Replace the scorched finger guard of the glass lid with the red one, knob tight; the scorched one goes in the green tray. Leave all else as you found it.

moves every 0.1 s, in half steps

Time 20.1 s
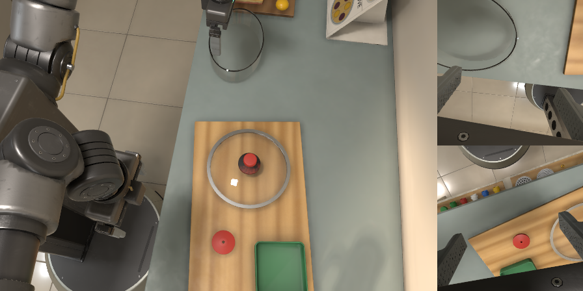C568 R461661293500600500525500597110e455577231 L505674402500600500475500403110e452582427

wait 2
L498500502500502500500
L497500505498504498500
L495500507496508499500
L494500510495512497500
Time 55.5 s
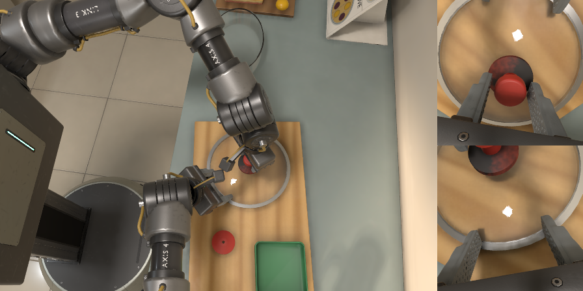C568 R503719317548581533557500418072e482644236 L522708330500600500459500591043e487610373

L502500500500618500500
L502502502500618500500e500502502
L502502500500618500500e501504504
L502502500500616500500
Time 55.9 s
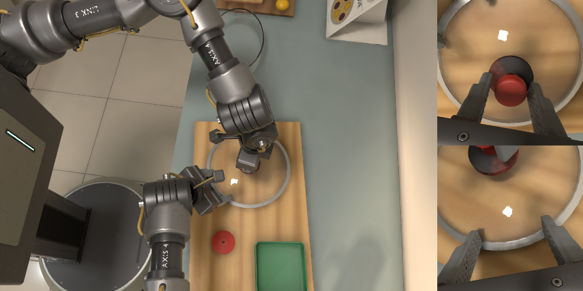C568 R503719317548581533557500418072e482644236 L522708330500600500542500591043e487611374

L502502500500616500500e500500500
L500500500500618500500e500500500
L502500502500616500500e501504504
L502500502500610500475
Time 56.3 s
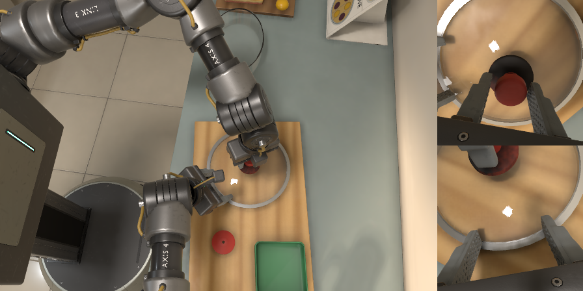C568 R503719317548581533557500418072e482644236 L522708330501600500596499528043e487610374

L502502500500570502500
L502502500500526502500
L502502500500504500500
hold
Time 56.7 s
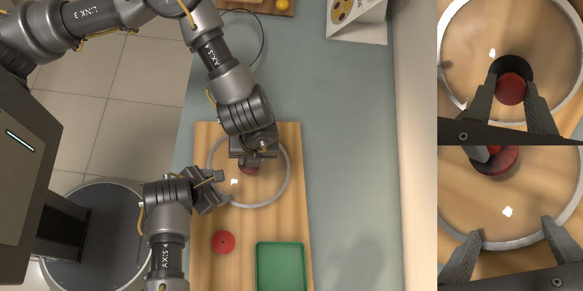C568 R503719317548581533557500418072e482644236 L522708330500600500600500497032e487610373

hold
L502502502500492500500
L502502502500452500500
L502502502500410500500
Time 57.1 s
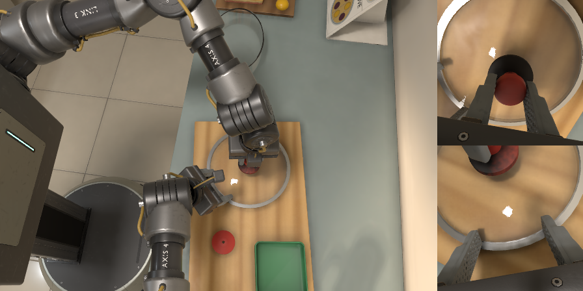C568 R503719317548581533557500418072e482644236 L522708330500600500600500510032e487610373

L502502502500386500500
L500502502500382500500
L500502500500382500500
L500502500500382500500
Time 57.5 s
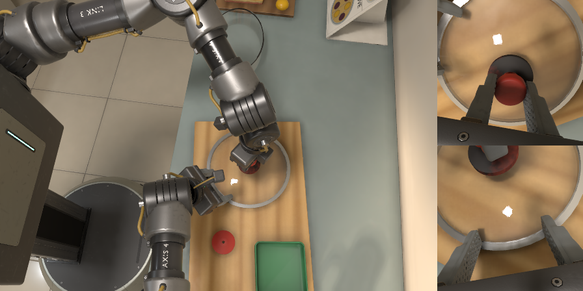C568 R503719317548581533557500418072e482644236 L522708330500600500559500581032e489616376

L500502500500384500500
L500502500500382500500e502506500
L500502500500384502500
L500502498500384502500e499496496
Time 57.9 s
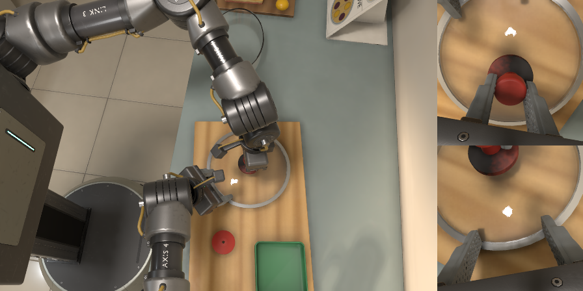C568 R503719317548581533557500418072e482644236 L522708330500600500468500595032e489619377

L500502498500384502500
L500502498500384500500e500496498
L500502498500382500500
L500502498500382502500e499496496
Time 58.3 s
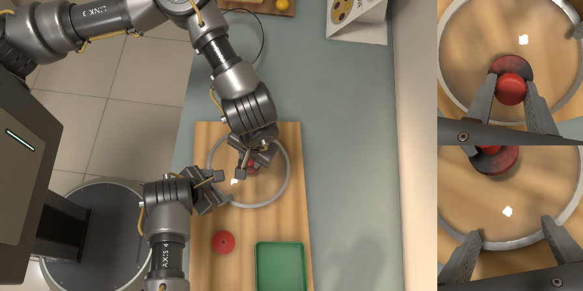C568 R503719317548581533557500418072e482644236 L522708330501600500412500548032e489619377

L500502498498382502500
L502502498498380500500e500496498
L502502498498384500500e500496498
L502502498500384500500e499494496
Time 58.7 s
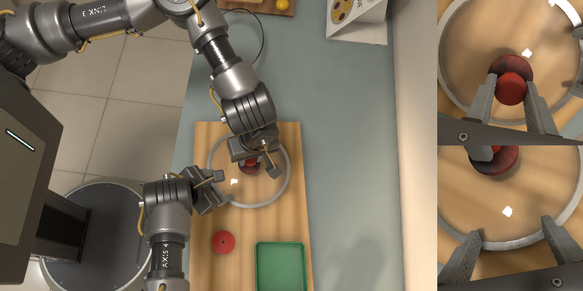C568 R503719317548581533557500418072e482644236 L522708330500600500406501466032e489618377

L502502498500382502500e500504502
L502502498498382500500e500498500
L502502498500382500500
L503502497500392500500
